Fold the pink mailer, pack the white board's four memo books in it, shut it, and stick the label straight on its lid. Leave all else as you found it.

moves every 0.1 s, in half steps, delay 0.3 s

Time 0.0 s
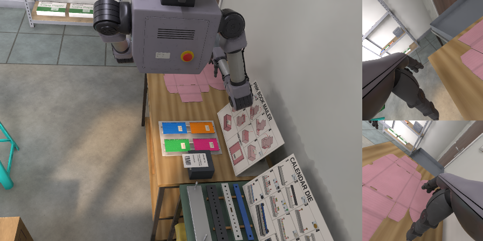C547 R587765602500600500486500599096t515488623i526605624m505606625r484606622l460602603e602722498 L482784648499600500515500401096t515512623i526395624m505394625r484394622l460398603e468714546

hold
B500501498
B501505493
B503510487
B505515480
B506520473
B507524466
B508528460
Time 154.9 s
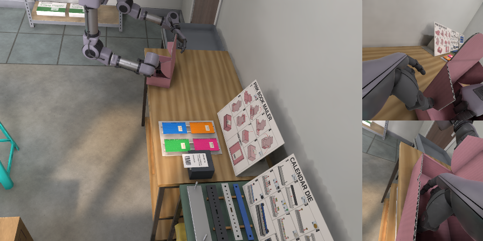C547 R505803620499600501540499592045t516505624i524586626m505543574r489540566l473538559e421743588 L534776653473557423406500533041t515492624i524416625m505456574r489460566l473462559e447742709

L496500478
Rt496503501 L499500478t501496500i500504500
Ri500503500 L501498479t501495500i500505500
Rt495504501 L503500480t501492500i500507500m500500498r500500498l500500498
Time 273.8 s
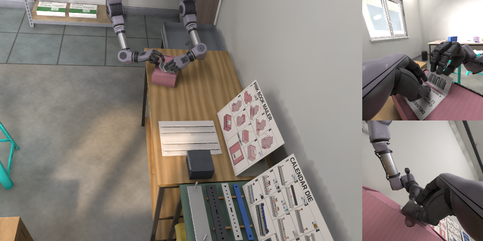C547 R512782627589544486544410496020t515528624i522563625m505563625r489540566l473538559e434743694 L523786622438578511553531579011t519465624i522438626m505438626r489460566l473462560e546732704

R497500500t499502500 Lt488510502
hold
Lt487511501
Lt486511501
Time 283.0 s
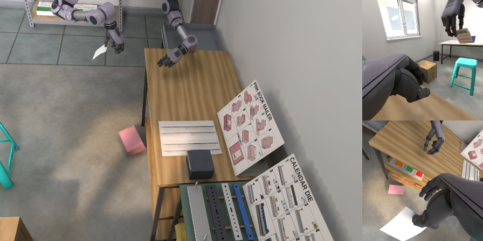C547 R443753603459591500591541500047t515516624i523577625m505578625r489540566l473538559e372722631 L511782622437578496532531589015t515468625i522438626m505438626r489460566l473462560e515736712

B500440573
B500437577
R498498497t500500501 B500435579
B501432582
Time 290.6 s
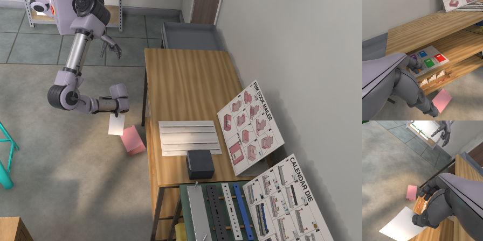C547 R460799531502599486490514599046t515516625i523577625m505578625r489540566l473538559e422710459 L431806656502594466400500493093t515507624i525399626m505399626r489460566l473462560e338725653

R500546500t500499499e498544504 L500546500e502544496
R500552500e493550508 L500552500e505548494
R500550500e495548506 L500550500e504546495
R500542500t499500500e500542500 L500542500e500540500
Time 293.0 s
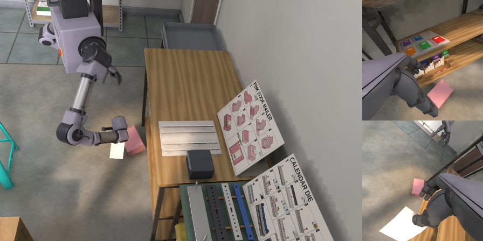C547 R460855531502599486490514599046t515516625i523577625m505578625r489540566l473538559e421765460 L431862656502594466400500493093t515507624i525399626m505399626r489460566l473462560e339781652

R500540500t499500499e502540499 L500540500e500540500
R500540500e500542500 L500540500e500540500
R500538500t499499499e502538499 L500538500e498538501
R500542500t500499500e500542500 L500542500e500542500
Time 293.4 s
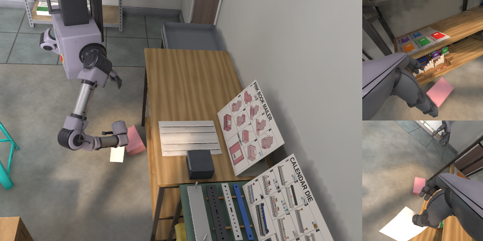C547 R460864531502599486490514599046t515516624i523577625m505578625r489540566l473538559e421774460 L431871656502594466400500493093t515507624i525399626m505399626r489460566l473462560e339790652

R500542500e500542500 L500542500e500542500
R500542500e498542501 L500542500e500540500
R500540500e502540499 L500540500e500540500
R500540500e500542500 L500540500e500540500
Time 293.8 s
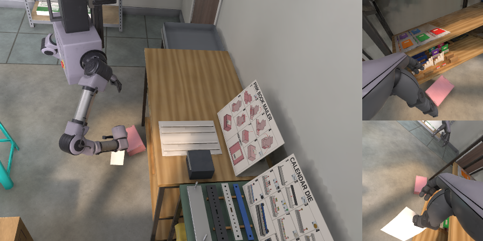C547 R460873531502599486490514599047t514516624i523577625m505578625r489540566l473538559e421783460 L431880656502594466400500493093t515507624i525399626m505399626r489460566l473462560e339799652

R500540500e500540500 L500540500e500540500
R500540500e500540500 L500540500e500540500
R500540500t501500501e500540500 L500540500e500540500
R500538500e502540499 L500538500e498540501
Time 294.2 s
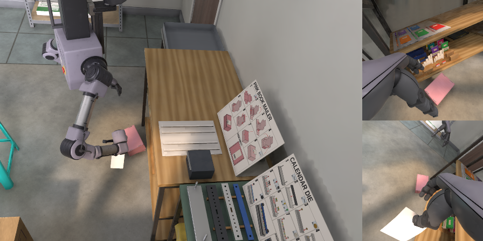C547 R460882531502599486490514599047t515515624i523577625m505578625r489540566l473538559e421792460 L431889656502594466400500493093t515507624i525399626m505399626r489460566l473462560e339808652

R500536500e505538496 L500536500e498538504
R500532500e507536492 L500532500e495536506
R500526500t500501500e507528492 L500526500e495530506
R500520500e503520498 L500520500e498520501
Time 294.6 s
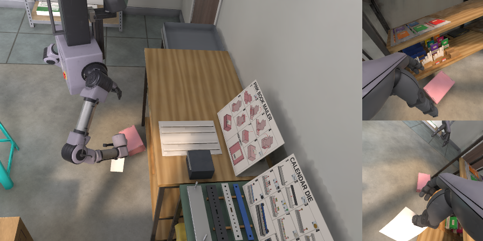C547 R460890531502599486490514599047t515515625i523577625m505578625r489540566l473538559e422801460 L431898656502594466400500493093t515507624i525399626m505399626r489460566l473462560e339816653

R500512500e498512501 L500512500e500512500
R500506500 L500506500
hold
hold
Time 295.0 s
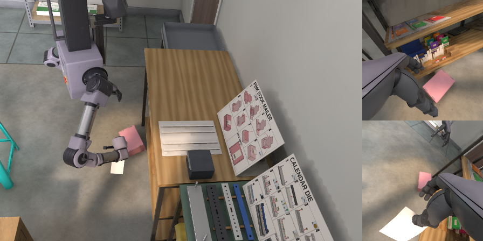C547 R460895531502599486490514599047t515516625i523577625m505578625r489540566l473538559e423805459 L431902656502594466400500493093t515507624i525399626m505399626r489460566l473462560e338821654

Rt499500499 L500502500
R500506500 L500506500
R500516500e500516500 L500516500e500516500
R500528500e503530498 L500528500e498530501
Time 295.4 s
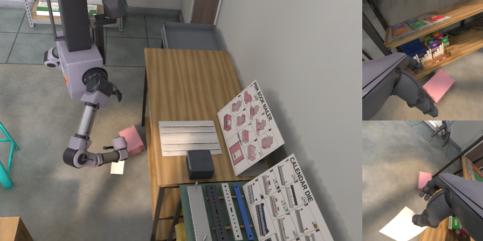C547 R460895531502599486490514599046t515516625i523577625m505578625r489540566l473538559e423805459 L431902656502594466400500493093t515507624i525399626m505399626r489460566l473462560e338821653

R500540500e502540499 L500540500e498540501
R500550500e495548506 L500548500e502546496
R500552500e493550508 L500552500e505548494
R500546500e497544502 L500546500e502544496
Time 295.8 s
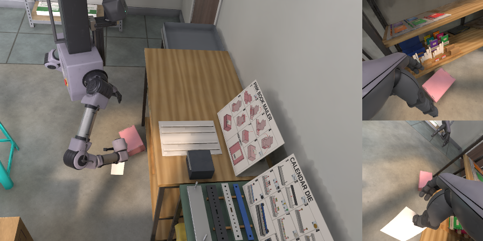C547 R460899531502599486490514599047t515516624i523577625m505578625r489540566l473538559e422809459 L431907656502594466400500493093t515507624i525399626m505399626r489460566l473462560e338825653

R500540500e500540500 L500540500e500540500
R500540500e500540500 L500540500e500540500
R500542500t501499501e500542500 L500542500e500542500
R500542500e500542500 L500542500e500542500
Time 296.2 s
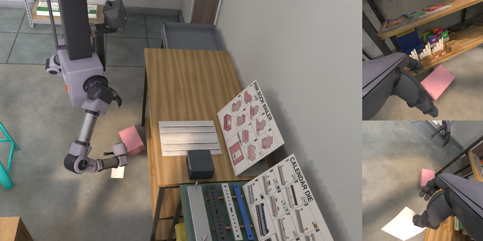C547 R460910531502599486490514599047t515516624i523577625m505578625r489540566l473538559e421819460 L431917656502594466400500493093t515507624i525399626m505399626r489460566l473462560e339835652

R500542500e502542499 L500542500e500542500
R500540500e500542500 L500542500e500542500
R500540500t500501500e502540499 L500542500e500540500
R500542500e500540500 L500540500e500540500
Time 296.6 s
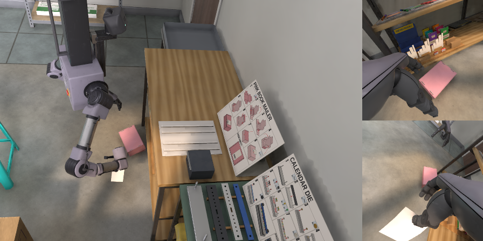C547 R460920531502599486490514599048t515515625i523577625m505578625r489540566l473538559e421831460 L431927656502594466400500493093t515507624i525399626m505399626r489460566l473462560e339846652

R500542500e500542500 L500540500e500540500
R500542500e500542500 L498542501e500542500
R500534500e505536496 L500534500e498536504
R500524500e510528490 L500526500e493530508
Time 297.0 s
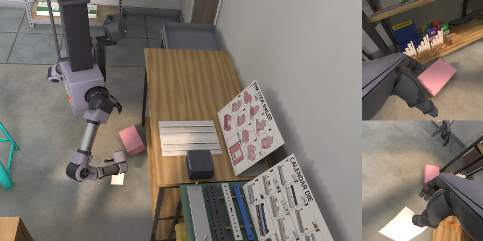C547 R460928531502599486490514599047t515516625i523577625m505578625r489540566l473538559e421837460 L431936656502594466400500493093t515507624i525399626m505399626r489460566l473462560e339853652

R500512500t499501499
hold
hold
Rt500499500
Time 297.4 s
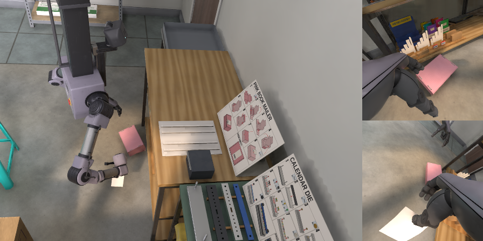C547 R460935531502599486490514599047t515516625i523577625m505578625r489540566l473538559e423846459 L431942656502594466400500493093t515507624i525399626m505399626r489460566l473462560e338861654

hold
hold
hold
Lt500505499i501494498m500497499r500500501
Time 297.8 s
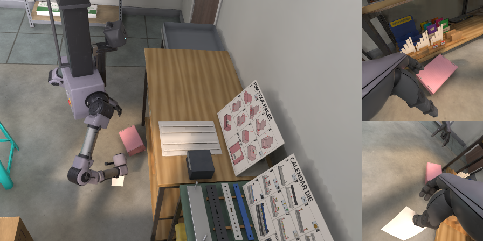C547 R460935531502599486490514599046t515516624i523577625m505578625r489540566l473538559e422845459 L431942656502594466400500493093t515507624i525399626m505399626r489460566l473462560e338861653

Lt500515494i501487493m500487494r500497518l500501508
Lt500523488i503472483m500481490r498469543l498490532
Lt500523486i503477484m500475484r495432542l491452543
Lt500515489i502487489m500483488r493421516l484420517
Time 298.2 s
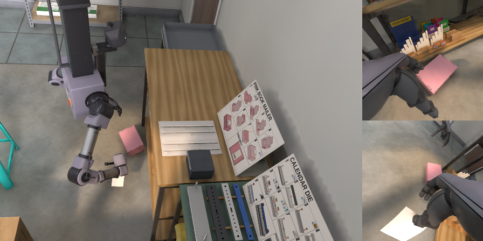C547 R460935531502599486490514599047t515516624i523577625m505578625r489540566l473538559e422845459 L431942656502594466400500493096t515511623i526395624m505397625r489460568l473463560e338861653

Lt500508493i501494493m500489492r494441492l484427487
Lm500495495r497472488
Lm500497497r499488493
L502504499502500499500l499497496
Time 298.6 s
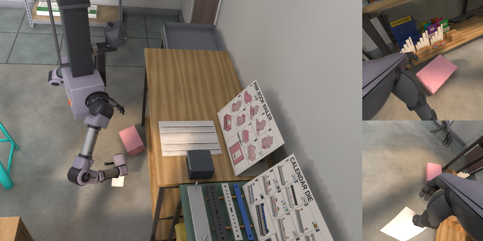C547 R460935531502599486490514599047t515516624i523577625m505578625r489540566l473538559e422845459 L431942656502594466400500493096t515536609i529371608m505371609r483386612l460398601e338861653

Rt501499501 L512518496502496496500
L525534493504490492500
L537548489507484490500
L545560486509480488500
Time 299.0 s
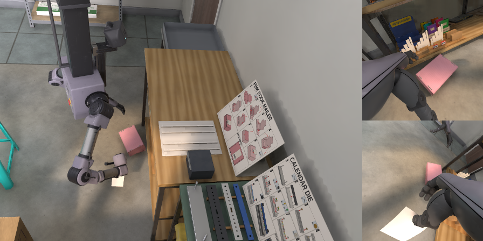C547 R459935531502599486490514599047t515516624i523577625m505578625r489540566l473538559e422846459 L431943656503594467400501493096t515538607i529368604m505367605r481367602l455375582e338861653

L547566486509480486500
L551570488511478484500
Rt500501499 L554572489512478483500
Rt499501499 L553570487512478483500
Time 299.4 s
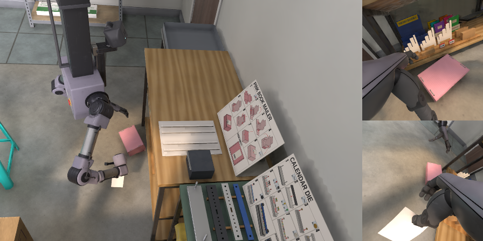C547 R460935531502599486490514599048t516515625i523577625m505578625r489540566l473538559e422846459 L442956654517595473403511479096t515538607i529368604m505367605r481367602l455375582e348872637

L549566485512478486500
L543562487510480490500
L536554490508484491500
L526538495508488494500
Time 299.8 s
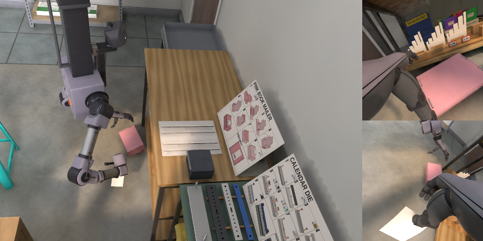C547 R460935531502599486490514599047t515516624i523577625m505578625r489540566l473538559e422845459 L454971652532593484410525465096t515538607i529368604m505367605r481367602l455375582e367880621

L514520499506492498500
hold
hold
hold
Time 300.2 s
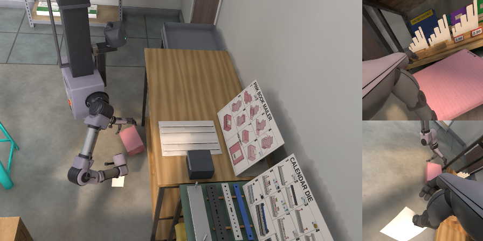C547 R460935531502599486490514599047t515516624i523577625m505578625r489540566l473538559e422845459 L460980650538592491415532458096t515538607i529368604m505367605r481367602l455375582e380882617

hold
L502502499
L510518490
L518536484
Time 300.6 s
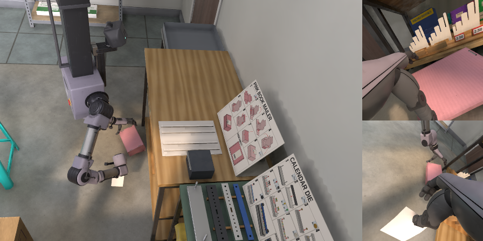C547 R459935531502599486490514599047t515516624i523577625m505578625r489540566l473538559e422846459 L460980650538592492415531458096t515538607i529368604m505367605r481367602l455375582e380882617

Rt501500501 L520544490
L518544501
L512536509
L507528510
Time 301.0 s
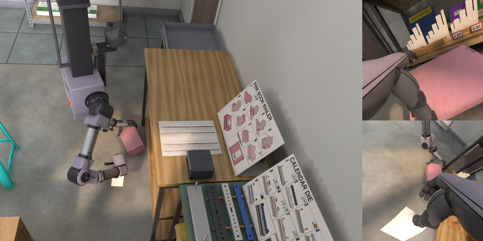C547 R459935531502599486490514599047t515516624i523577625m505578625r489540566l473538559e422846459 L462986648538592492415532458096t515538607i529368604m505367605r481367602l455375582e389883619

L504522502t497499500i500502502m500501502r500502502l500502503
Lt493496503i499505505m500505505r501506505l501505506
Rt499500499 Lt489491506i499508508m500508508r500501501l502507509
Lt489490510i500500499m500510509l502508509
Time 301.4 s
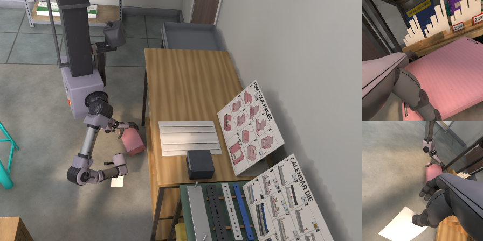C547 R458935531501599486490514599047t516516625i523577625m505578625r489540566l473538559e422846459 L462992650533594490414526457096t526539606i529368605m505367606r481367602l455376583e398883624

L515506493t489489510i500500499m500511508l502509509
R499498488t500499500 L499502488500500500500m500501499r500501501l501506505
L501500489t487492504i499505505m500505501l500499499
Lt492493502
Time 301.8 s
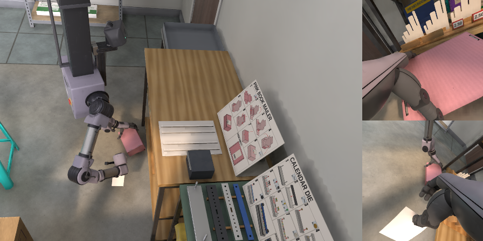C547 R460935532502599486490514599047t515516624i523577625m505578625r489540566l473538559e422846459 L462992650532594488413525457096t527536610i529367605m505372613r481365601l457384592e397883624

Lt495492504
Lt496490506m500504502r500503502
Lt496488508i500506504m500505502
hold
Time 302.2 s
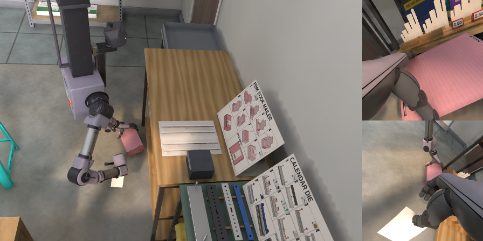C547 R460935531502599486490514599047t515515624i523577625m505578625r489540566l473538559e422846459 L463992649530594487413522456096t519537608i529368606m505372612r481365600l458386595e395884623

hold
hold
Rt500501500
hold
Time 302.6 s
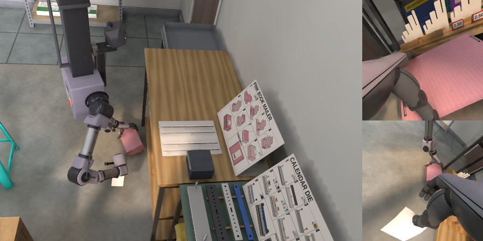C547 R460935531502599486490514599047t515515624i523577625m505578625r489540566l473538559e422846459 L463991649531594487413523456096t519537608i529369606m505372612r481366601l458386594e395883623

hold
hold
hold
L496506495500502500500
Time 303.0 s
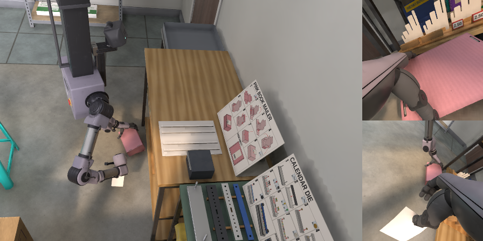C547 R460935531502599486490514599047t515516624i523577625m505578625r489540566l473538559e422846459 L463991649531594487413523456096t519537608i529370606m505372612r481366601l458386594e395883623

L496506495498504504500
L494510499496506511500
L491512502495510516500
L485516504493514520500
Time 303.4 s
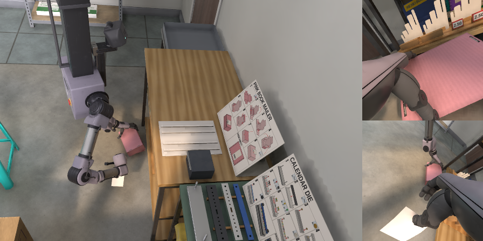C547 R460935531502599486490514599047t515516624i523577625m505578625r489540566l473538559e422846459 L463991649529595486412520457096t519536609i529369606m505372612r481366601l458386594e394883623

L478518507493516523500
L467518510492516526500
L460520510494518525500t495490506r500503502
L455518507494520522500
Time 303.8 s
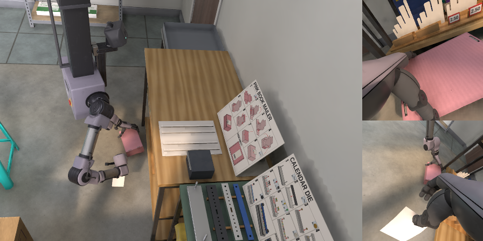C547 R461935531502599486490514599047t515516624i523577625m505578625r489540566l473538559e422846459 L463993650513597479407505464096t519536610i529369606m505372612r481365600l458386594e395884629

R494502499 L447518503496524518500
L437514500499526511500
Rt500499500 L426512499499530506500
L415510497501532502500
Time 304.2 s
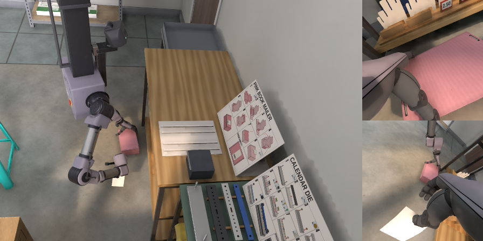C547 R461935531502599486490514599047t515516624i523577625m505578625r489540566l473538559e422846459 L458996651495597475404489475096t520536609i529369606m505372612r481367601l458386594e396883636

L409508496502534499500
L406508496500538500500
L408510498500540500500
L412510500503538500500
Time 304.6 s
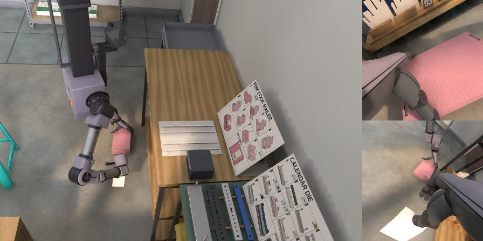C547 R461935531502599486490514599047t515516624i523577625m505578625r489540566l473538559e422846459 L447996652487596477401485496096t520536609i529369606m505372612r481367601l458386594e391883641

Rt501500500 L410512498503538500500
L409512496500538500500
L404514496501538502500
L402514497501540502500
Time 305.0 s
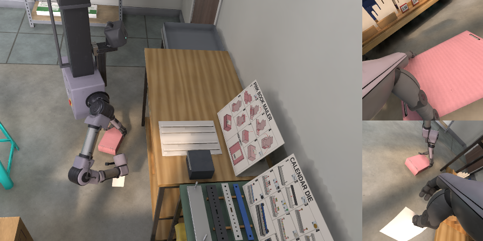C547 R461935531502599486490514599047t515515624i523577625m505578625r489540566l473538559e422846459 L430996652480597483405485527096t519536609i529369606m505372612r481367601l458386594e381882644

Rt500501500 L404514496501538502500
L404516496501538502500
Rt499501500 L408516495501536502500
L409516496501534502500
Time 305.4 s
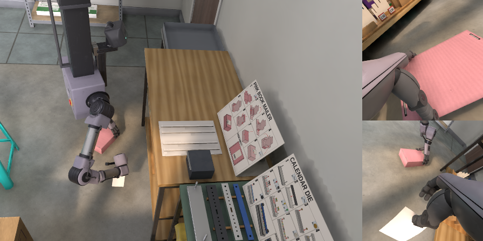C547 R461935531502599486490514599047t516516624i523577625m505578625r489540566l473538559e422846459 L416996653476597490416485551096t518536609i529368605m505371611r481366600l458386594e375880646

L414516496501532502500
L418518495500528503500
L425518494500524503500
L436516496501520502500
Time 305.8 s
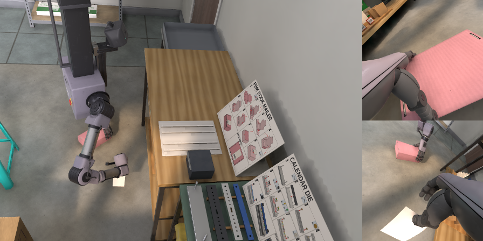C547 R461935531502599486490514599046t515516624i523577625m505578625r489540566l473538559e422846459 L403997653475597497430484570096t516537608i529368605m505371611r481366600l458386594e370879647

L445516494498514501500
L455516494498508501500
Rt500499500
hold
